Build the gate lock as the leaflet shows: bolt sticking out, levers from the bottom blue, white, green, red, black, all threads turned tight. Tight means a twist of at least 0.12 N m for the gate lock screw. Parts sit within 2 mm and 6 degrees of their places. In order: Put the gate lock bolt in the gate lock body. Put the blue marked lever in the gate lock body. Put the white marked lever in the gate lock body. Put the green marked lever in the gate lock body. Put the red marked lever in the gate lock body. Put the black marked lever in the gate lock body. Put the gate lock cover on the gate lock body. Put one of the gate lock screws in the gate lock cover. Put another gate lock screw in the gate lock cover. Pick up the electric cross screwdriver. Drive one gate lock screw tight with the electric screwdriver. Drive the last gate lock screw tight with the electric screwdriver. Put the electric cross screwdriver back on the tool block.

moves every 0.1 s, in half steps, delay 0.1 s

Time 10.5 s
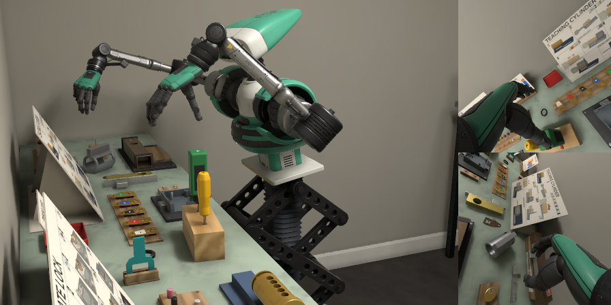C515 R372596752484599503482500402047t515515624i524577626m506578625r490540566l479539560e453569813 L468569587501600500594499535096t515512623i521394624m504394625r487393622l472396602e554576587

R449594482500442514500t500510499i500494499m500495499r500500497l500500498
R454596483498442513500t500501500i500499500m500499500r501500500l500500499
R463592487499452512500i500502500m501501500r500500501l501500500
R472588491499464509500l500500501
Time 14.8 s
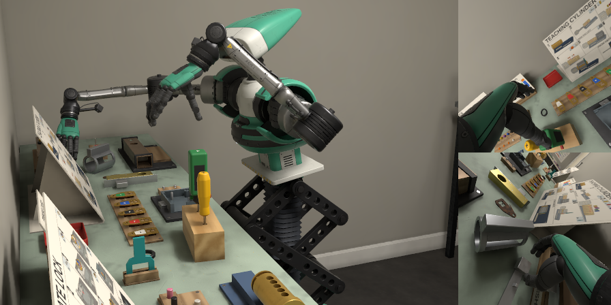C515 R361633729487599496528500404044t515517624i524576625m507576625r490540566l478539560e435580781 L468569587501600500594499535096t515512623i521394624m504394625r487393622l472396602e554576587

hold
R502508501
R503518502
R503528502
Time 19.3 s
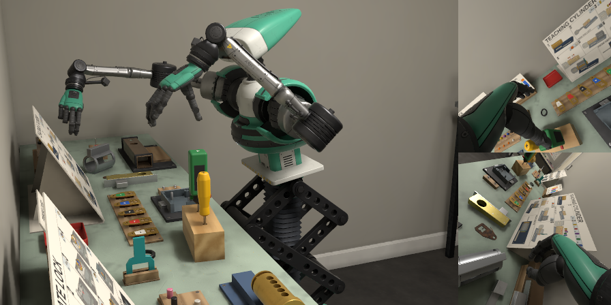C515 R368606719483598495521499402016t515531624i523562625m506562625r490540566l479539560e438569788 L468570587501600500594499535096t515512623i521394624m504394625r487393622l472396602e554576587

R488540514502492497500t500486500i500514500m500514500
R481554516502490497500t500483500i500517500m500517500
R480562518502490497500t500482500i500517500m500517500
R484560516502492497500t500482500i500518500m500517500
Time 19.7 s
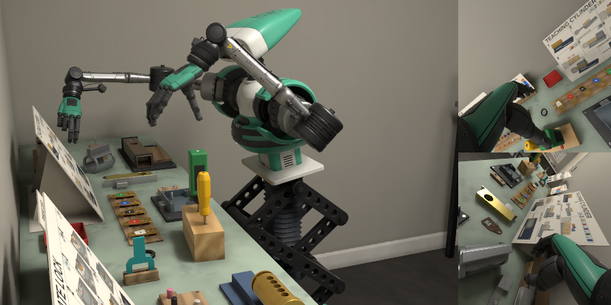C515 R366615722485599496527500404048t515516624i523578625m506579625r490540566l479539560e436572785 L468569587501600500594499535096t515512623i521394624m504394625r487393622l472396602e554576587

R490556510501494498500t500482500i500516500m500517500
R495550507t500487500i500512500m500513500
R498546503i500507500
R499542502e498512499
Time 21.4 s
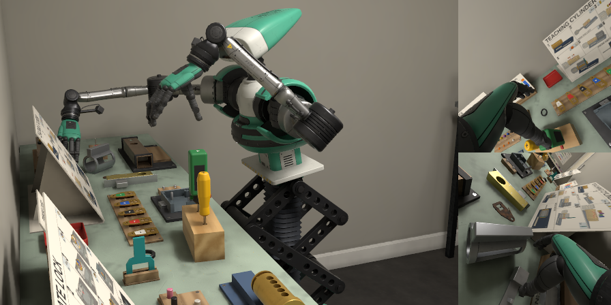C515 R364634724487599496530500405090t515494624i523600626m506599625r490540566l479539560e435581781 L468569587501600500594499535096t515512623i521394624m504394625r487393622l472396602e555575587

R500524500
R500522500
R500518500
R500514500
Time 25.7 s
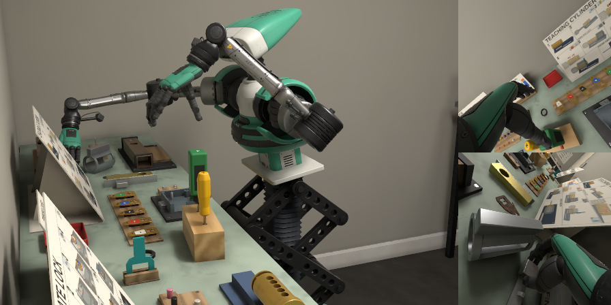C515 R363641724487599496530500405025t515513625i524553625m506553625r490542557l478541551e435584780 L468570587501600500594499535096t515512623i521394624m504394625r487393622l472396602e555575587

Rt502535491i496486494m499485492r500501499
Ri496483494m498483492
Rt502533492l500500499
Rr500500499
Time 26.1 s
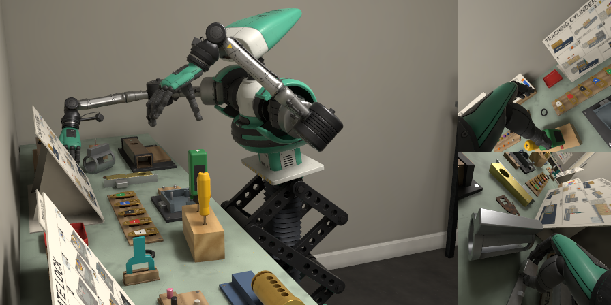C515 R363640724487599496530500405024t515513625i526552626m507552625r490543557l478542552e435584780 L468569587501600500594499535096t515512623i521394624m504394625r487393622l472396602e554575587

R499500502
R499490502
R499474502t505534493m498486493
R500446500t505532493
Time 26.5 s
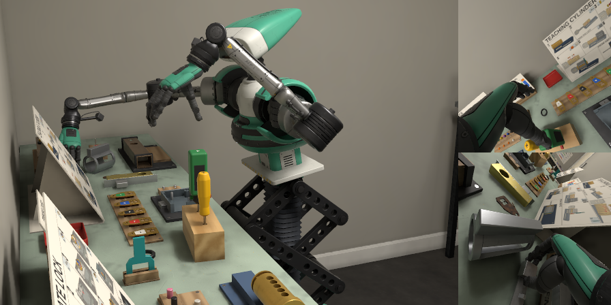C515 R363640724487599496530500405024t514512625i527549625m507551626r490543556l478542551e435584780 L468570587501600500594499535096t515512623i521394624m504394625r487393622l472396602e555576587

R501422498t505531494i493487494e502462504
R503404495t504530494e502454501
R508400491i492487494e503456502
R524406473499498502500e505462511
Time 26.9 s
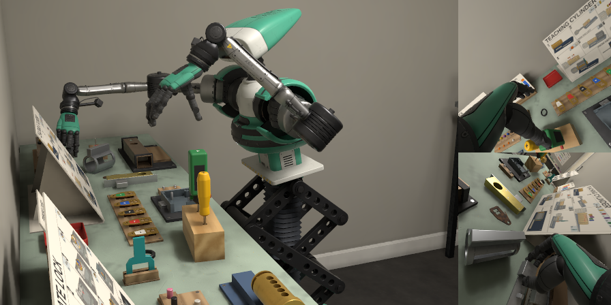C515 R363625724487599496530500405024t516510625i527549625m504550626r490543556l478542551e435577781 L468570587501600500594499535096t515512623i521394624m504394625r487393622l472396602e554576587

R540418452498496503500t503533494i492486493m501486492e509466518
R556434432498492503500t502538491m501485491e512470518
R568448423498492503500i495484492e508476513
R573458415497492505500t501536492i492483492m499486492e506480509
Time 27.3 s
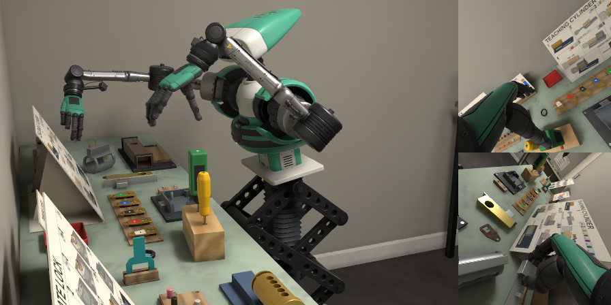C515 R372610713485599494533499406024t518511625i527550625m506549626r490543556l478542551e436570783 L468570587501600500594499535096t515512623i521394624m504394625r487393622l472396602e554576587

R575458413497492505500e503480499
R576466414497492505500e502480494
R577474412496494502500e501482488
R581490415496498502500e497488486
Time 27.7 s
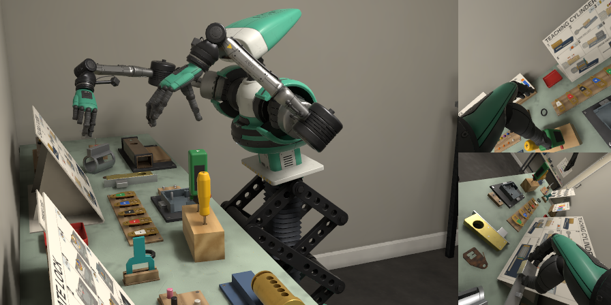C515 R387603696482598491538499408024t517511625i525550626m506549626r490543556l478542551e437566784 L468570587501600500594499535096t515512623i521394624m504394625r487393622l472396602e554576587

R583502414e499488484
R584512417498502503500t500535493m499486491
R586514418
R586516418e497486469
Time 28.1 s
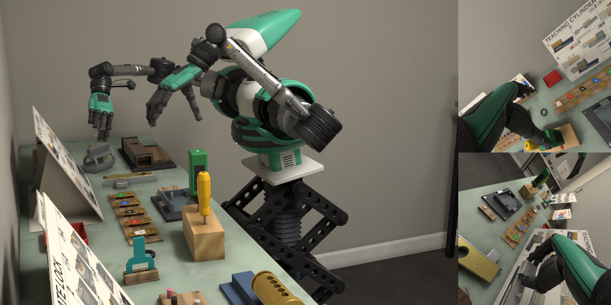C515 R403604679480598490538498407024t517511625i525550626m506549626r490543556l478542551e437564781 L468570587501600500594499535096t515512623i521394624m504394625r487393622l472396602e554576587

R587516416497502501500e497482459
R586516418e498478453
R586516418498502503500e499478446
R584516417498502503500t501534493i494484492m498487492e502476433
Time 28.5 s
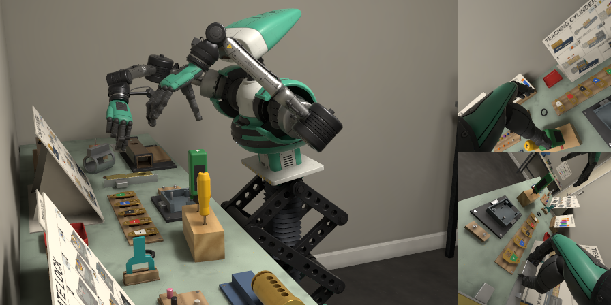C515 R420607663480597489537497407024t517510625i525549625m506549625r490543556l478542551e436561773 L468569587501600500594499535096t515512623i521394624m504394625r487393622l472396602e554576587

R587516416e506476429
R586516418499502502500e511474425
R586516418499502502500i496486493m497489493e517472419
R586514418498502503500
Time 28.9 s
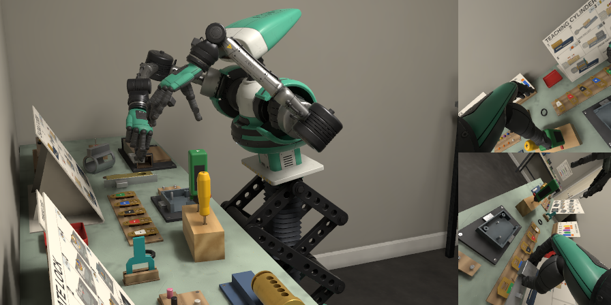C515 R437611646478597489535498406024t517510625i523549625m508549625r490543556l478542551e437556759 L468570587501600500594499535096t515512623i521394624m504394625r487393622l472396602e554576587

R586514418496502502500t500533494i495485493m497490494
R584514417496504502500t502533494i491484492m496488493e535478410
R584518417e542482407
R582520420499502502500t504532494i493485492e540500411
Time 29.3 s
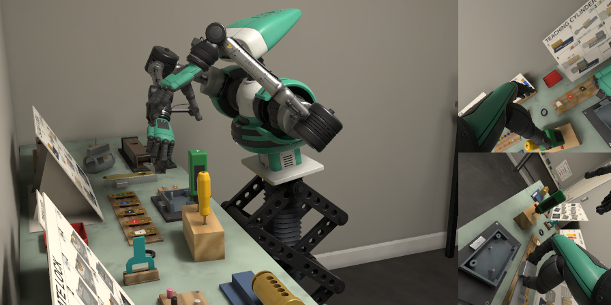C515 R454615629477597488533497406024t514511625i525549625m509550626r490543556l478542551e442551741 L468569587501600500594499535096t515512623i521394624m504394625r487393622l472396602e554576587

R573524429499502502500t505532494i494486493e526530423
R553536447e508554442
R532546468499502502500i493485493e500560461
R512544486t504533494i492484492m496487493e494552481
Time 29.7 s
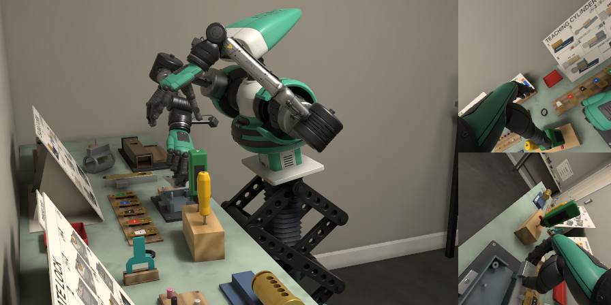C515 R467621617476596488533497406024t515510625i527548625m509550625r490543556l478542551e448556726 L468569586501600500594499535096t515512623i521394624m504394625r487393622l472396602e554576587

R503530495e494536491
R498512499t504533494i494485492e494518501
Rt502533494i497486493m497489493
hold
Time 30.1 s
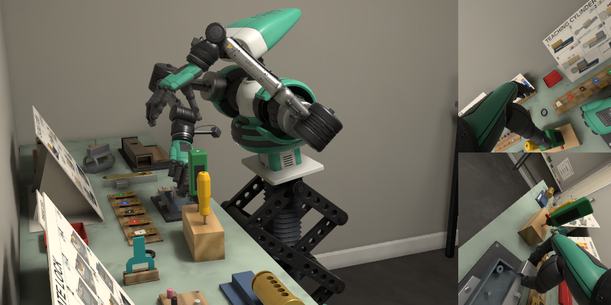C515 R468627615476596488532496405024t519510625i523549625m508548625r490543556l478542551e447564723 L468570587501600500594499535096t515512623i521394624m504394625r487393622l472396602e554576587

Rt500534493i497485493m498488492
Rt498536492i500485494m500485490
Rt496536492i500484493m500484489
Rt495535492i498483492m499485490
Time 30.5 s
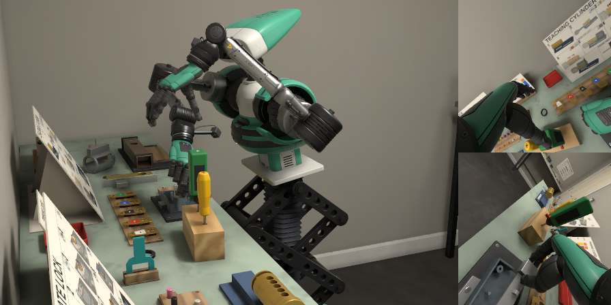C515 R468627615475596488532496405024t520511625i522551626m505548624r490543556l478542551e447564723 L468570587501600500594499535096t515512623i521394624m504394625r487393622l472396602e554576587

Rt495536492i496482491m499486491
hold
Rt501535493m498487492
Ri496485493m498486492
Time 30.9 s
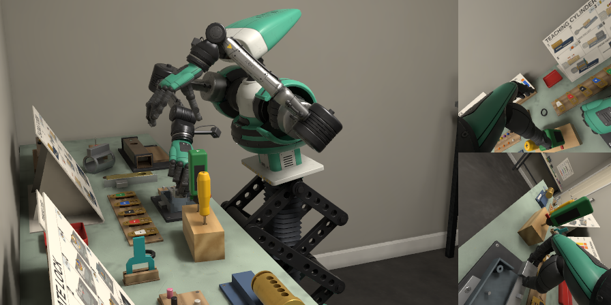C515 R468627615476596488532496405024t515510625i523549625m506549625r490543556l478542551e447564723 L468570587501600500594499535096t515512623i521394624m504394625r487393622l472396602e554576587

hold
hold
Rm497487492
R502494501t501533494m497488493
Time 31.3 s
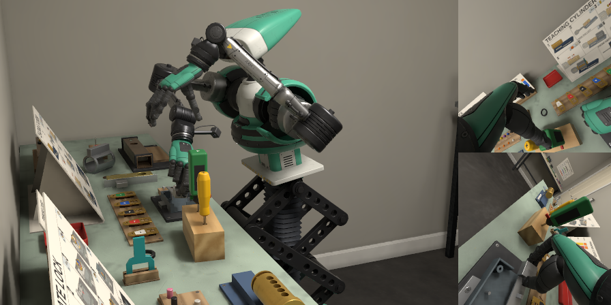C515 R468627615476596488532496405024t515510625i524549625m508549625r490543556l478542551e447564723 L468570587501600500594499535096t515512623i521394624m504394625r487393622l472396602e554576587

R502484501t501532494i495486493e498502503
R494476498e495512504
R482474495502500497500e493528500
R465480488505498493500t502532494i493485492e493544495
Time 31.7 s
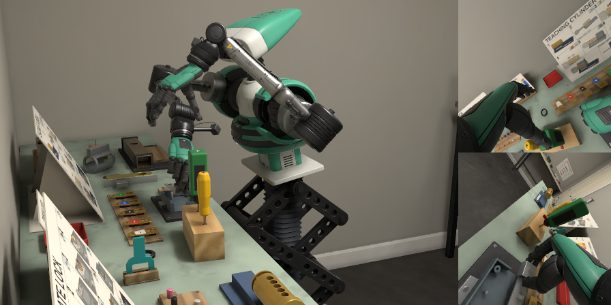C515 R467624615476596488532496405024t514510625i526548625m507549625r490543556l478542551e446565724 L468569587501600500594499535096t515512623i521394624m504394625r487393622l472396602e554576587

R445496481507498490500e498552489
R434510476510498490500t504533494m498487492
R430518474510498490500t504534493i497486493
R440524478507498490500t503536492m498486491
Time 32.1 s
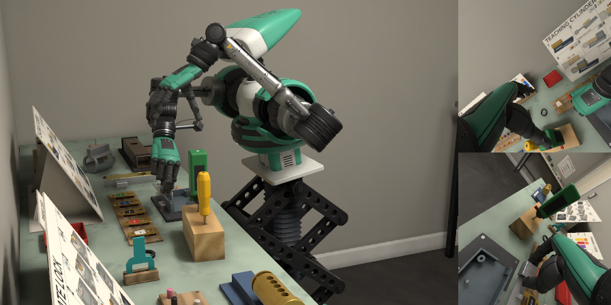C515 R457624611483598493533499406024t516510625i521549625m506549625r490543556l478542551e446574721 L468570587501600500594499535096t515512623i521394624m504394625r487393622l472396602e554576587

R454534485505498493500t501537492i498485493m499485491
R472544491502498497500m499485490
R488548496501500498500t499537492m498485491
R496546499i497483492
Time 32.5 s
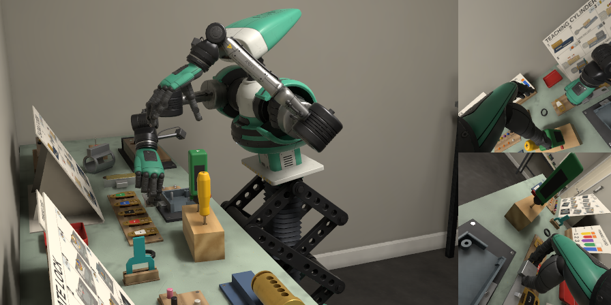C515 R449631608488599495535500406024t517511625i522550625m506549624r490543556l478542551e450581716 L468570587501600500594499535096t515512623i521394624m504394625r487393622l472396602e554576587

R500540500
R500532500
R500526500t500536492i497484492m497486491e503506499
R497524501
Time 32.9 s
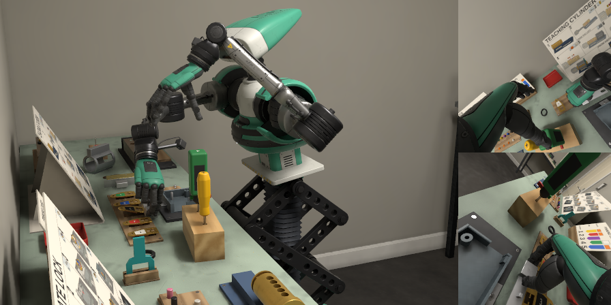C515 R449638608487599495534500406024t516511625i522550625m507549625r490543556l478542551e450585715 L468569587501600500594499535096t515512623i521394624m504394625r487393622l472396602e554576587

Rt498535492
hold
Rt499538492m497488493
hold
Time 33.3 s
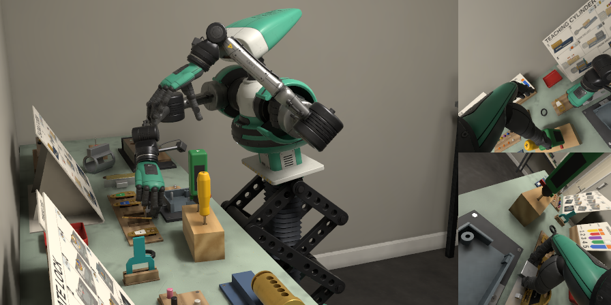C515 R449639608487599495534500406024t517509625i522548625m507548624r490543556l478542551e451585715 L468569587501600500594499535096t515512623i521394624m504394625r487393622l472396602e554576587

hold
R494510501t498528496i498488495m498491495
Rt499510500i499496499m499497499
Rt500499500i499500500m501500500
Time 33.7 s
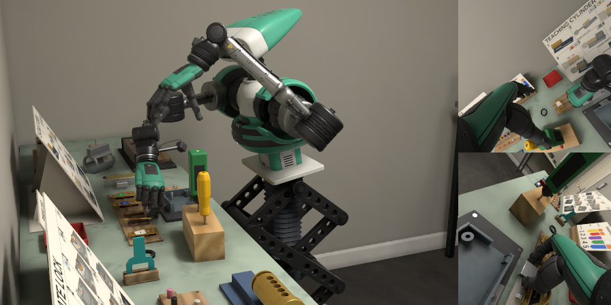C515 R449639608487599495534500406024t517509625i525548625m506548624r490543556l478542551e451585715 L468569587501600500594499535096t515512623i521394624m504394625r487393622l472396602e554576587

Rt500499500i497502500m501501500
Rt500499499i499503500m501503500
Rt500500499i500502499m501505501
Rt499499500i501510500m501511502r500499501l500499501
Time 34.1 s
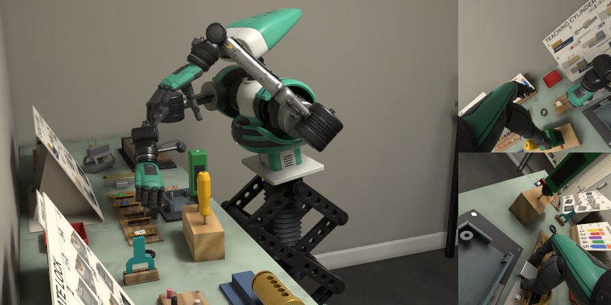C515 R449640608487599495534500406028t517505624i522548625m507547622r490543556l478542551e451586715 L468569587501600500594499535096t515512623i521394624m504394625r487393622l472396602e554576587

Ri501524498m501522502r500499502
Rt498496500i501530499m502536502r500498506l500499504
Rt498496500i500520501m499534503r500499504
Rt497498500i500510501m498533501r500498504l501499506
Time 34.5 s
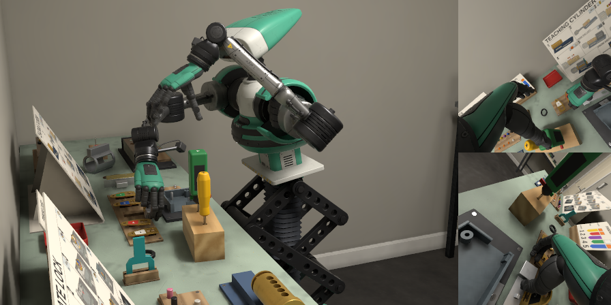C515 R449639608487599495534500406053t516504624i523574624m507569622r490541560l478540553e451586715 L468569587501600500594499535096t515512623i521394624m504394625r487393622l472396602e554576587

Rm497520500r500498503
Ri501501500m499500501r500499503l501499504
Rt499502500m501489502
Rm501487502r500500502
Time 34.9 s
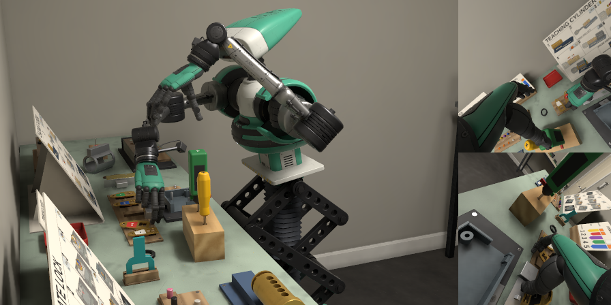C515 R449640608487599496534500406068t515502624i523579625m505590624r490539564l479539559e451586715 L468569587501600500594499535096t515512623i521394624m504394625r487393622l472396602e554576587

Rt499503500r500500502
Rr500501501
Rt499503500r500501501
Rt499504500m500499500
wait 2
Rt499505500
hold
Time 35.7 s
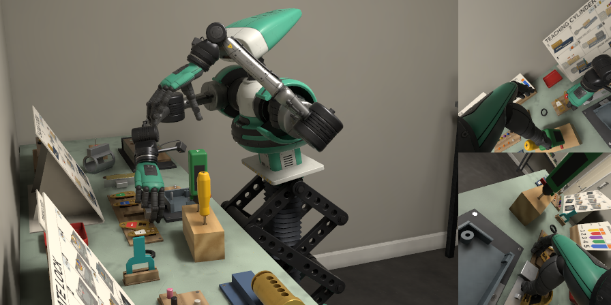C515 R449640608487599496534501406062t515503624i524579625m506580625r490540566l479539559e451586715 L468569587501600500594499535096t515512623i521394624m504394625r487393622l472396602e554576587

Rt500505501
Rt500505501m500498500
Rt500505501
hold
Rt500506500
hold
hold
Rm500499501
hold
Rt500505501
R497508501
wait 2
Rm500500499
Rt501504500
hold
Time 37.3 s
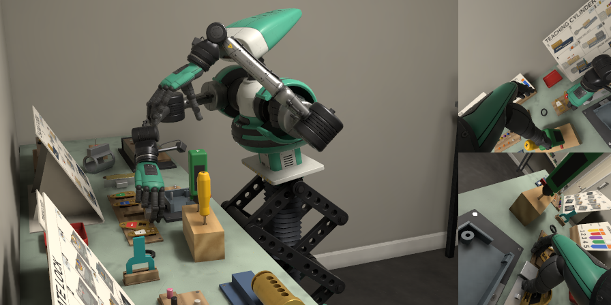C515 R449640608487599496534501406059t514505625i524579625m506579625r490540566l479539559e451585715 L468569587501600500594499535096t515512623i521394624m504394625r487393622l472396602e554576587

hold
hold
Rt501503500
hold
hold
Rt501502500
Rm500501500
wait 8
Rt502502501
Rt502503501
hold
hold
hold
hold
Rt502502500
hold
hold
hold
Rt501502500
hold
hold
hold
hold
hold
hold
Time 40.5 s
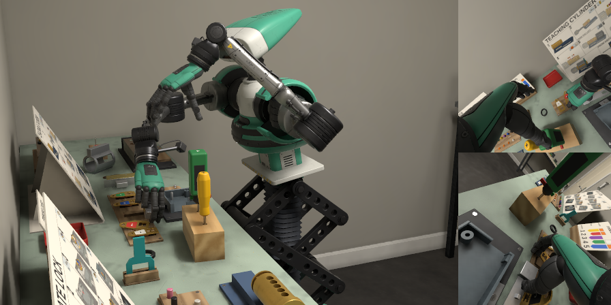C515 R449640608487599496534501406060t515505625i524579625m507580625r490540566l479539559e451585715 L468569587501600500594499535096t515512623i521394624m504394625r487393622l472396602e554576587

hold
hold
Rt502503500
Rt502503501
hold
Rt502504501m500499500
hold
Rt502503500
hold
hold
Rt502502500
hold
hold
Rm499500501
hold
hold
hold
Rt502503501
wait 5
Rt502502500m500500499
hold
hold
Rt502501500
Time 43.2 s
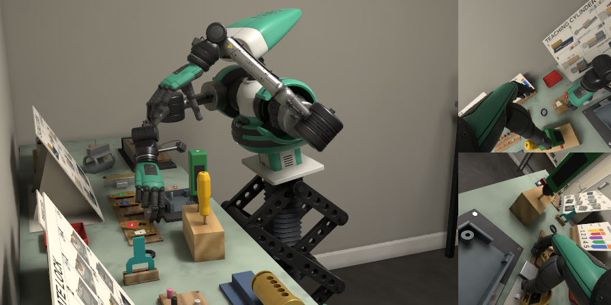C515 R449640608487599496535501406060t515505625i524579625m506579625r490540566l479539559e451585715 L468569587501600500594499535096t515512623i521394624m504394625r487393622l472396602e554576587

Rm501500500
hold
hold
Rt501501500
hold
hold
Rm499500500
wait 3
Rm500500501
hold
Rt502502501
hold
hold
Rt502502500
hold
hold
Rt502501500
hold
hold
Rm500500499
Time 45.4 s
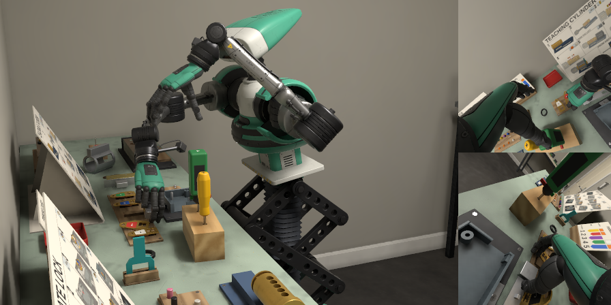C515 R449640608487599496535501406060t515504624i524579625m506579625r490540566l479539559e451586715 L468569587501600500594499535096t515512623i521394624m504394625r487393622l472396602e554576587

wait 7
Rt502502500
hold
hold
Rm500500501
hold
Rt501503501
hold
hold
R497502501t501504500i500499500m500498500
R497496501t500508500
R497494505498502499500t500503500m500499500
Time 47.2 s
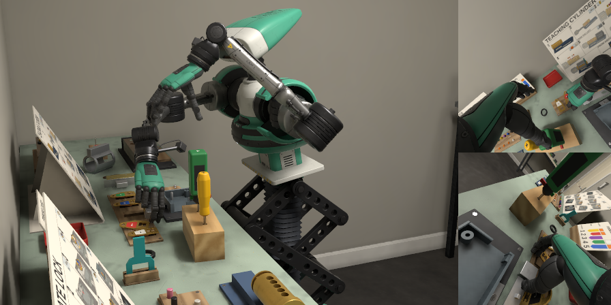C515 R449640608487599496534501406060t515505625i524579625m506580626r490540566l479539559e451585715 L468569587501600500594499535096t515512623i521394624m504394625r487393622l472396602e554576587

R499494509498506499500t500506500i500497500m500496499r500500499
R499498512499508502500t500514499i499492499m500491497r500500497l500500498
R500498514499508502500t501524497i499487498m499484496l501500497
R499500516500508500500t501522496r500500497
